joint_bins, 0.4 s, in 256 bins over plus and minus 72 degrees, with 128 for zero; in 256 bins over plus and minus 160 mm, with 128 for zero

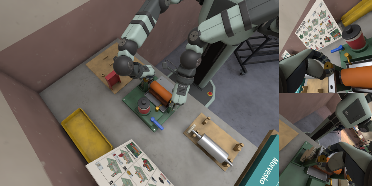R joints 108 -2 23 39 -19 -103 -130, 540 -83 148, 2 0 -100, -97 25 -2, 19, tips 12 22 105, 20 54 105, 5 55 105, -9 37 46. L joints 136 -6 38 100 53 -8 38, 541 88 147, 2 -1 -100, -84 -54 -1, 19, tips 15 -22 104, 20 -53 105, 5 -54 105, -8 -36 47. Torso joints 692. Base. Camera 779 164 715, -26 -34 -90, -72 69 -5

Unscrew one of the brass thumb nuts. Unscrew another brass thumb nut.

128 129 129 129 130 130 130 67 129 115 131 129 135 130 128 134 130 128 128 128 128 129 127 130 126 130 124 69 130 139 131 129 121 130 128 120 131 128 128 128 128 128 128 128
